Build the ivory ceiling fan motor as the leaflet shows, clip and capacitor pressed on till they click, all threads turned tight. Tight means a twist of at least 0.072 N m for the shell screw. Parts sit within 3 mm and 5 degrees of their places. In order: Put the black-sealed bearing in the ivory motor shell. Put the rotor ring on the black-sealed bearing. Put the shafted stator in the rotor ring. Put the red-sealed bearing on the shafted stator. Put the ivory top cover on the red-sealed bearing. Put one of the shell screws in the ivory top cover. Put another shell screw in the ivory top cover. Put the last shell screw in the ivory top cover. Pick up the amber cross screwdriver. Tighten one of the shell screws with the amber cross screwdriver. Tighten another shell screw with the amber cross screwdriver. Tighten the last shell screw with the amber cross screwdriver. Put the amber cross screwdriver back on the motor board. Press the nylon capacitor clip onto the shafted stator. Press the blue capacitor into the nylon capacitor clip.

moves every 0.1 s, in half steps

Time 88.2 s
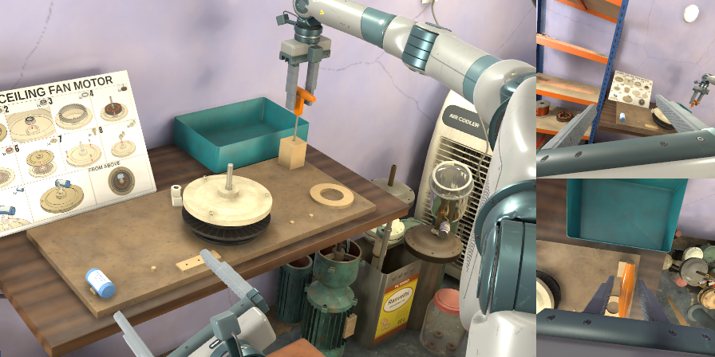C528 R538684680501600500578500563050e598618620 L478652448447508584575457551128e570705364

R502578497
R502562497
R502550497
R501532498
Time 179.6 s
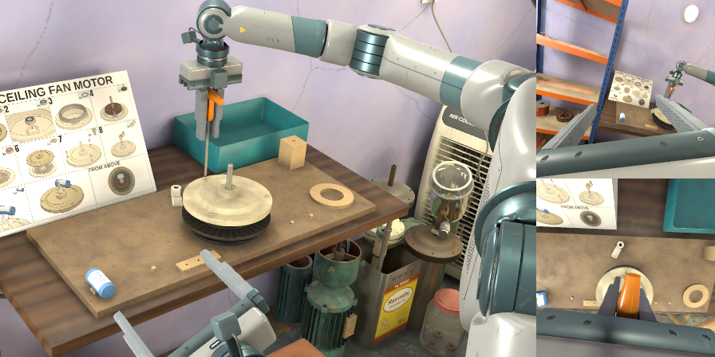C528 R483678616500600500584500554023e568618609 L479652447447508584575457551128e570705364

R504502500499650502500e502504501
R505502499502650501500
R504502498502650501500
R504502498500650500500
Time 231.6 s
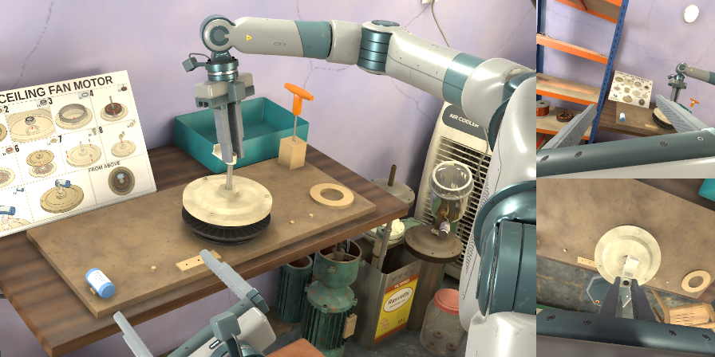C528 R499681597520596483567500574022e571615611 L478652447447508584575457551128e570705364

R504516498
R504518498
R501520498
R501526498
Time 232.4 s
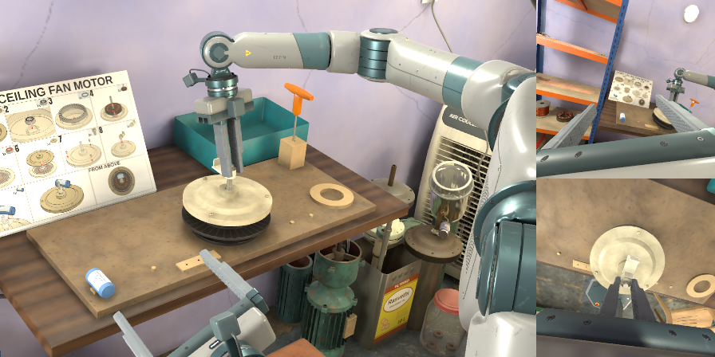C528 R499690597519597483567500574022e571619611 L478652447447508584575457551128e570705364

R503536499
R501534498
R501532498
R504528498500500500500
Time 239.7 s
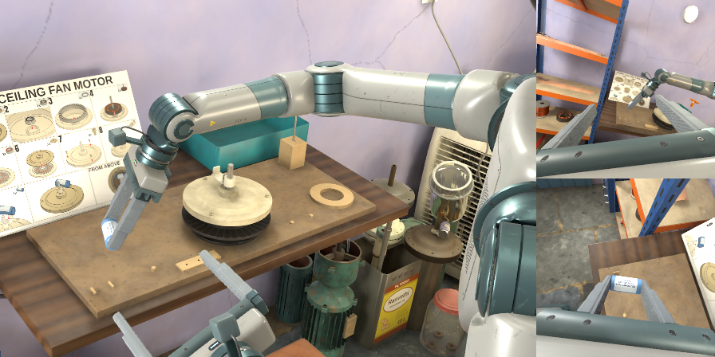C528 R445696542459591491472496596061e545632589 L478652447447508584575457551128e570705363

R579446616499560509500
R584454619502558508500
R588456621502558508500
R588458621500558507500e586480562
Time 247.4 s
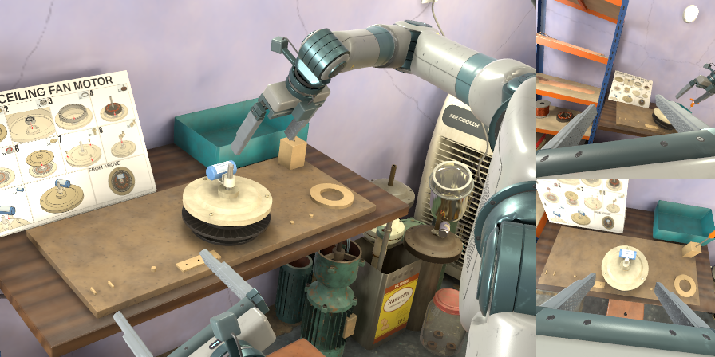C528 R513661580468587539578500563128e588616618 L478652447447508584575457551128e570705364

done
